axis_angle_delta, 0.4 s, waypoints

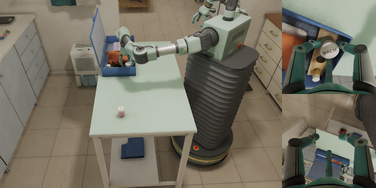R 379 -224 1080, 34 13 -93, -56 82 -9, 60, tips 0 -38 147, 33 19 147, -33 19 147. L 491 425 916, -17 -2 -98, -96 -20 17, 46, tips 0 31 146, 27 -16 146, -27 -15 146. Base. Camera -601 1302 1855, 55 -51 -66, -68 -73 -1

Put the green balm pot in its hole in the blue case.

right position: 0.0 0.0 0.0; gripper: 6.0; thumb: 0.0 0.0 0.0; index: 0.0 0.0 0.0; middle: 0.0 0.0 0.0
left position: 0.0 0.0 -0.6; gripper: 3.2; thumb: 0.0 -1.0 -0.3; index: -1.4 0.8 -0.6; middle: 1.4 0.8 -0.5
base: 0.0 0.0 0.0
